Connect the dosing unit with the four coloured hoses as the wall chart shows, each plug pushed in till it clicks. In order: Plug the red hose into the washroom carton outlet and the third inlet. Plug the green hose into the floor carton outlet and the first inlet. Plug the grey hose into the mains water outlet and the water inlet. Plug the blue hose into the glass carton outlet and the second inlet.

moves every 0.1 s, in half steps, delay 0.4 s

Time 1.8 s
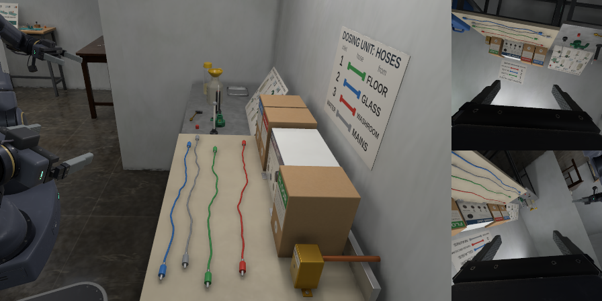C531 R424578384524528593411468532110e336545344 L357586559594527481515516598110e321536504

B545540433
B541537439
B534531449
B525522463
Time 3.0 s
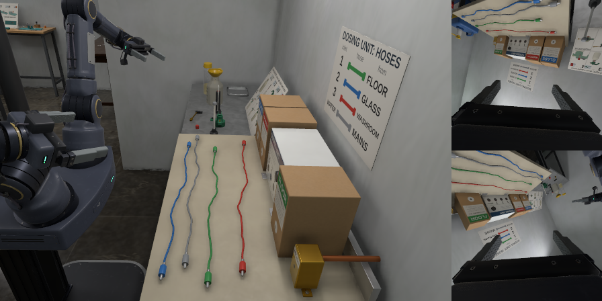C531 R431579394554528579427468561110e334545386 L428586582582527450547516587110e374536541

hold
R500504498 L500504500
R500514500e500514500 L500514500e500514500
R500524500e500526500 L500524498e500526498
R500532500e498538500 L500532498e500536498
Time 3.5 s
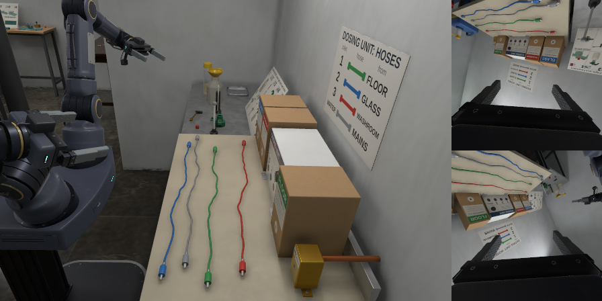C531 R432579395554528579427468561110e335545386 L428587582582527450547516587110e374536541

R500538498e500540500 L500538498e500540500
R500550498e502544500 L500548500e500544502
R500554498e502544500 L500554500e500548504
R500552500e502544500 L500550500e500546502
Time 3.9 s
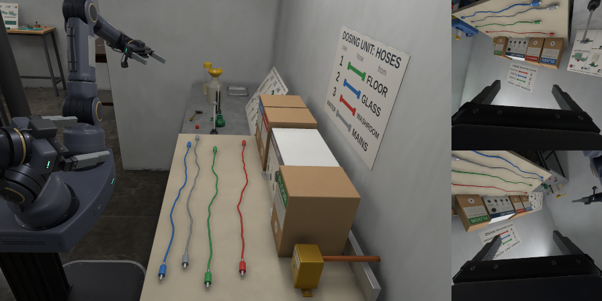C531 R432583395554528580427468561110e335549386 L428591582582527450547516587110e374541542

R500548500e500544500 L500548498e500546502
R500544498e500544500 L500544498e500544500
R500546498e500546500 L500546498e500546500
R500544500e500546500 L500542500e500544500
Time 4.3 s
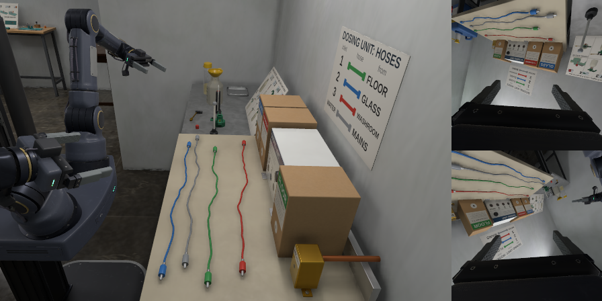C531 R432594395554528580427468561110e335558386 L428602582582527450547517587110e374550542

R500542500e500544500 L500540500e500544500
R500544500e500544500 L500542500e500544500
R500542498e500544500 L500542498e500544500
R500544498e500544500 L500546498e500544500
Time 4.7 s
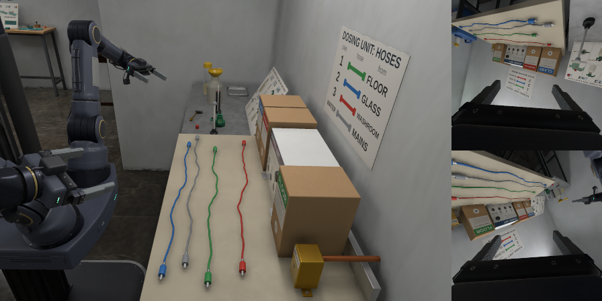C531 R432603395554528579427468561110e335567386 L428611582582527450547516587110e374559542

R500542498e500544500 L500544500e500544500
R500540500e500544500 L500540500e500542500
R500544500e500544500 L500542500e500544500
R500544500e500544500 L500540498e500544498
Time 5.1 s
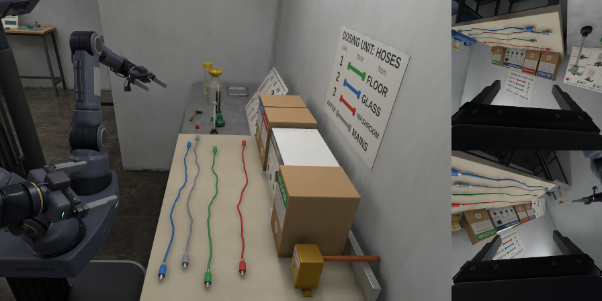C531 R432612394554528579427468561110e335576386 L428620582582527450547516587110e374568542

R500544498e500544500 L500542498e500544500
R500544498e500544500 L500542500e500544500
R500544498e500544500 L500544500e500544500
R500540500e498544500 L500540500e500542500
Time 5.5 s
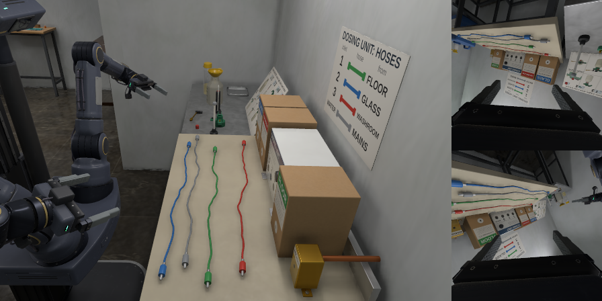C531 R432621395554528580427468561110e335585386 L428629582582527450547516587110e374577542

R500542500e500544500 L500544498e500544500
R500542500e500544500 L500542500e500544500
R500544500e500544500 L500544500e500544500
R500542500e500544500 L500542500e500544500
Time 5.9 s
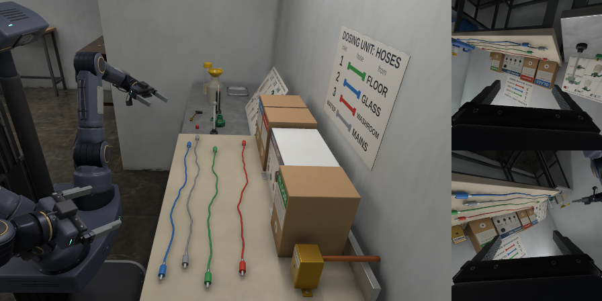C531 R432630394554528579427468561110e335594386 L428638582582527450547516587110e374586542

R500542498e500544500 L500542498e500544498
R500538498e498544502 L500536498e500542496
R500530498e496544502 L500528498e500540494
R500520500e498532502 L500520500e500528496
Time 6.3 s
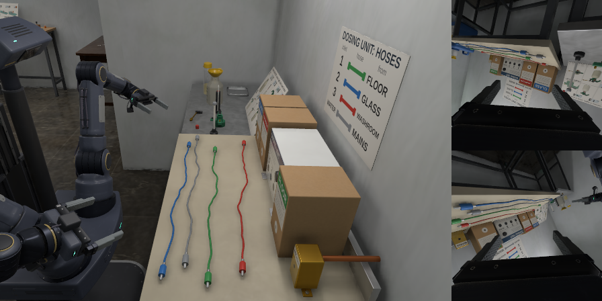C531 R432639395554528580427468561110e335603386 L428647582582527450547516587110e374595542

R500510500 L500510500
hold
hold
hold
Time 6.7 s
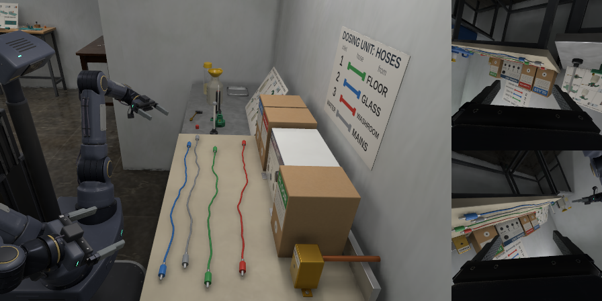C531 R432645394554528579427468561110e335612386 L428653582582527450547516587110e374603541

hold
R514502499492496502460 L516500493508504504460
R530506501482494503460 L535500486518508507460
R544508502474490505460 L551500480527510511460
R548508504468488505460 L557502477533512513500
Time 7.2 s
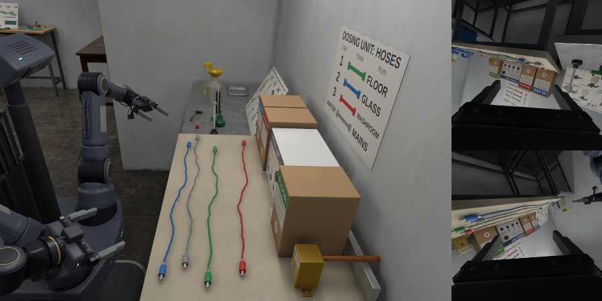C531 R432645395554528579427468561110e335612386 L428654582582527450547516587110e374603542

R550508502464488506460 L557502479535514514460
R548508502464488506461 L555504482535514514460
R546510500464486508500 L553504482535514514460
R544510500464486508500 L551502484537514514473
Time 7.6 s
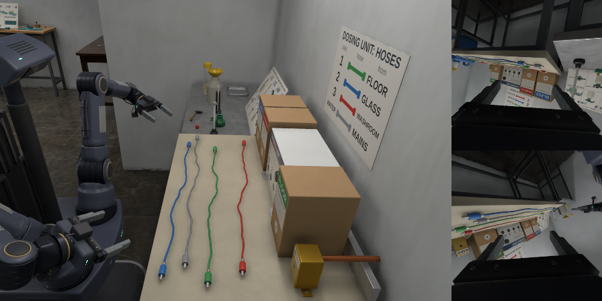C531 R438647395548540578425474561083e343608384 L435654579578538450552507585100e374602537

R542508500464488508500 L549500486537514514500
R540506498466488506500 L545502486535514512500
R540506498466488506500 L543502486535514512500
R540508498464486506500 L543502486535514514500
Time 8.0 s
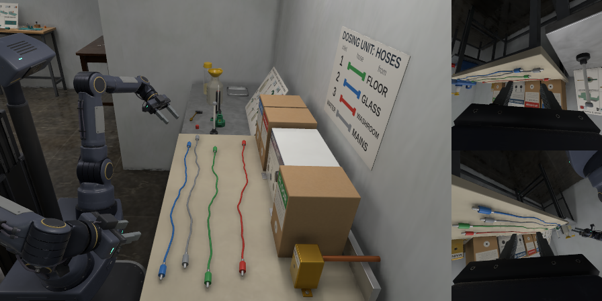C531 R448648395539561569420485558036e354605381 L447655575567558454560493579042e374601534

R538508498464488506500 L544502488535512514500
R538506496464488506500 L544502490535512512500
R538506496466488507500 L542502488535514512500
R536506496466486508500 L542502488535514514500
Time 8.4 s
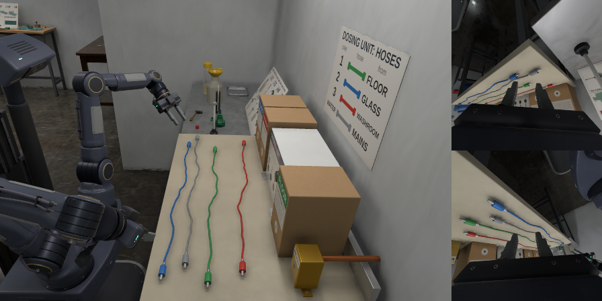C531 R457650395530578554416495553036e364603379 L457655573557574465569480569037e373601534

R536506496464486508500 L542502490535514514500
R538504494464486506500 L542500492535514514500
R538504494464488506500 L542500492535514514500
R536504494464488506500 L542498490535514512500
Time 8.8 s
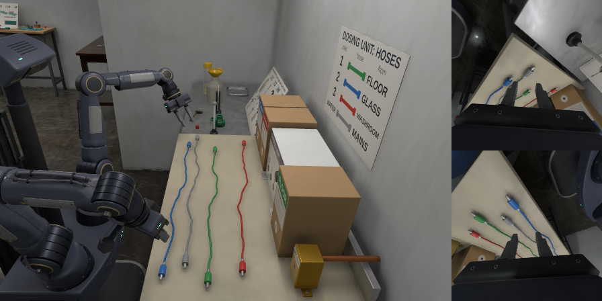C531 R465651395521591536411503545036e376602379 L466656570546586479578472556037e375602538

R536504496464488506500 L542498490537514512500
R536502496464486506500 L542498492537514514500
R536502494464486508500 L542498492535514514500
R538502494466488507500 L542498492535514512500
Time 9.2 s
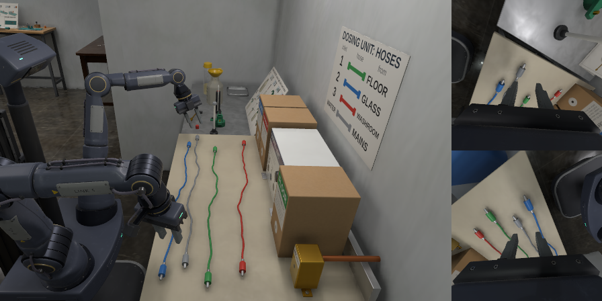C531 R473652394514598513407509535036e388602380 L475656568536593497586468540037e381605545

R540504494466488506500 L542498492535514512500
R540502494464486506500 L546498492537514514500
R540502494464486506500 L546498492537514514500
R542502496464486508500 L548498490535514514500e570526495
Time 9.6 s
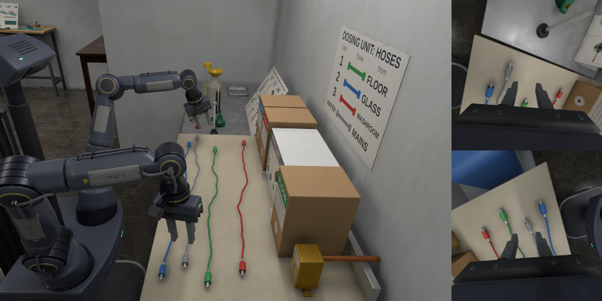C531 R481653393509599489403511523036e400603384 L484656566527595517592469523037e392609550

R542502496464486506500 L548496490535514512500e572526489
R544502496464488506500 L552498490535514512500
R544502494464488506500 L552498488537514514500
R546504496464486508500 L554498488535514514500
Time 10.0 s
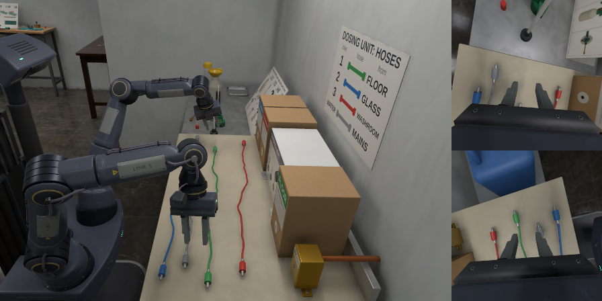C531 R489654392507594466401511511036e412606390 L494656565521590539597475507037e406614549

R550506498464486508500 L557500485535514514500
R554506498464486506500 L561502487535514512500
R558510497466488506500 L569506483532514511500
R558514499472490505500 L571510483526512509500
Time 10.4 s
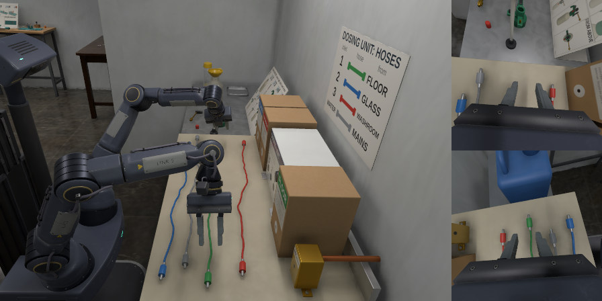C531 R499655391506583444400507500036e422610398 L504656562517580558599485492037e420619544

R554524502482494503500 L563520485516508507500
R542526500 L548524490
R522518499 L526514495
hold
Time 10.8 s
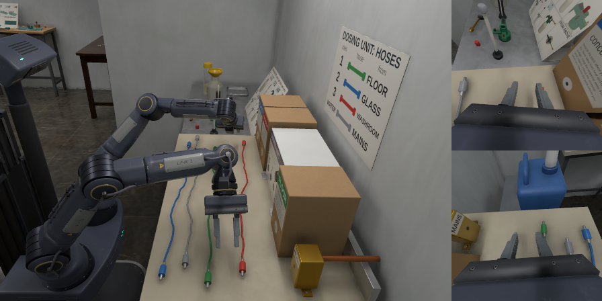C531 R510656391508567426401501490036e433617408 L518657560517566573598497480037e434626534

L498498500
hold
hold
hold
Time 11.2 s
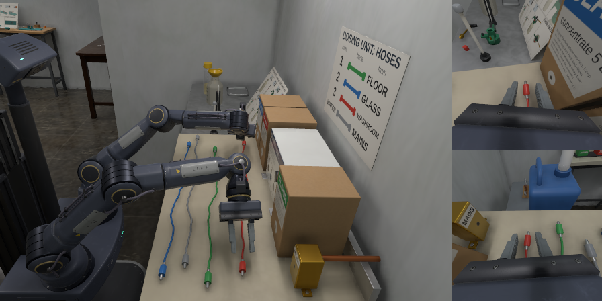C531 R518661391509563423401499488036e438621410 L527661558517563576598501478037e440632529

hold
R496496498 L496498498
hold
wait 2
R500514498 L498512504
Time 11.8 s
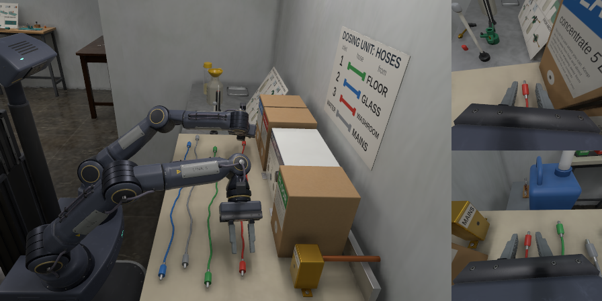C531 R518661391509563423401500488036e438621410 L527661558517563576598500478037e440632530

R500530494 L500528510502502498500
R502544492500498500500 L503542514e501514522
R502544490 L503542512
R500538492 L500538508
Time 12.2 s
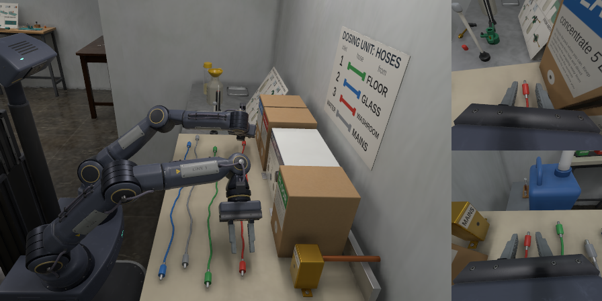C531 R518661391509563423401500488036e438621410 L527661558517563576598500478037e440632530

R498526496 L498526502
R498512498 L498512500
hold
L498498500
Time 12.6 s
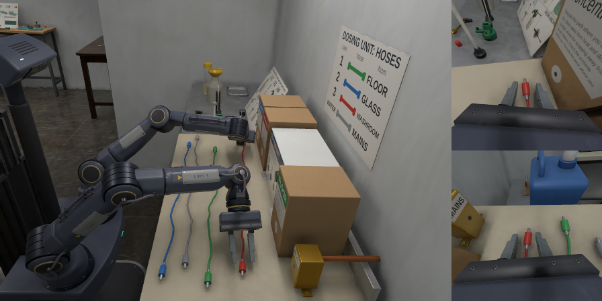C531 R518670389510563423401500487036e439622409 L527670560518562576597500477037e440634534

R498498500500500500463 L498498500500500500463
hold
hold
hold
hold
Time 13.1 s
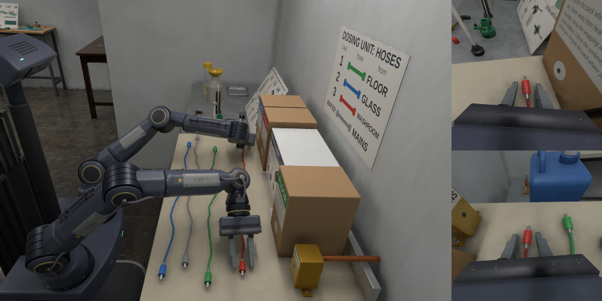C531 R518672389510563423401500487036e439622409 L527672560518563576597500477037e440634534

hold
hold
hold
hold
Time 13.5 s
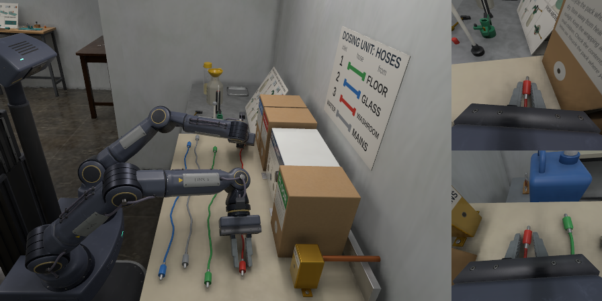C531 R518672389510563423401500487016e439622409 L527672560518563576597500477016e440634534

hold
R490478506500496500500 L492484496500506500500
R485456515500492500500 L488468495500510500500
R483442533502480498500 L486456491500518500500
R488448547500470500500 L487460487500526500500
R493456558500462500500 L487462483500532500500
R497466560500462500500 L487466481500534500500
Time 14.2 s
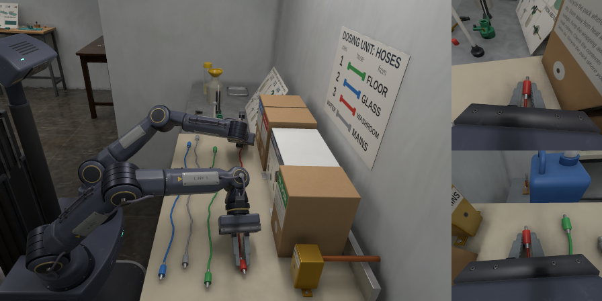C531 R517668390512563424401500484016e436620409 L526669560521562575596500474016e438631535

R501474562500462500500 L489470474500534500500
R501480560500462500500e477484489 L489474474500532500500
R503484562500460500500 L489476470500532500500e457480524
R503486560502462500500 L489478470498532500500
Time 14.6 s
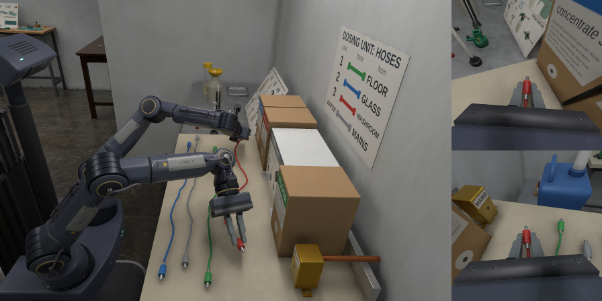C531 R516659401530563429408500461016e428613408 L524661557536562570589500454016e428623540

R505490560502462500500 L491484468498532500500
R507492560500462500500 L492486466500534500500
R507494562500460498500 L492486464500534500500
R507494562500462500500 L492488464500534500500
